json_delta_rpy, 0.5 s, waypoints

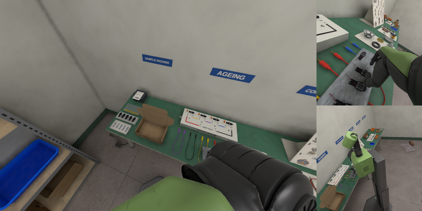R 76 -535 26, 14 -13 -98, -59 -81 2, 16, tips 17 25 106, 17 68 108, 7 44 74, -10 40 66. Base. Camera 119 -34 857, 57 -28 -77, -44 -90 0

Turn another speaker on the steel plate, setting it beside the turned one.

{"arm": {"position": {"x": 5.3, "y": 0.3, "z": -5.4}, "rotation": {"roll": -0.4, "pitch": 0.2, "yaw": -2.1}, "grip": 0.17, "thumb": {"thumb_x": 0.1, "thumb_y": 0.2, "thumb_z": 0.0}, "index": {"index_x": 0.0, "index_y": -0.1, "index_z": 0.0}, "middle": {"middle_x": 0.0, "middle_y": 0.0, "middle_z": 0.1}, "ring": {"ring_x": 0.0, "ring_y": 0.0, "ring_z": 0.1}}, "base": {"forward": 0.0, "left": 0.0, "turn_left": 0.1}}
